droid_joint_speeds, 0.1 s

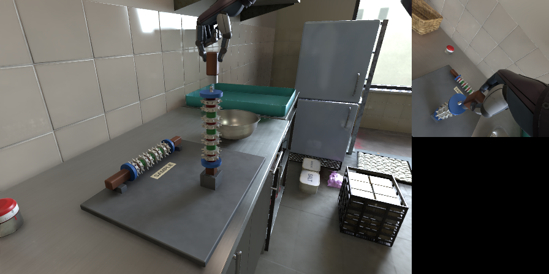R joints 146 28 -139 121 85 -44 83, 477 -79 335, 0 0 -100, 99 10 0, 11, tips 13 23 104, 13 54 105, 6 38 53, -9 35 47, -18 35 43. Torso joints 812. Base. Camera 284 401 372, 37 -84 -40, -92 -40 -1

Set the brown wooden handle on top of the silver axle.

[-0.17, 0.01, 0.16, -0.02, -0.12, -0.14, 0.09, 1.00, 0.000, 0.000, 0.000, 0.000, 0.000, 0.000, 0.000, 0.000, 0.000, 0.000, 0.000, 0.000, 0.000, 0.000, 0.000, 0.009, 0.000, 0.000, 0.00]
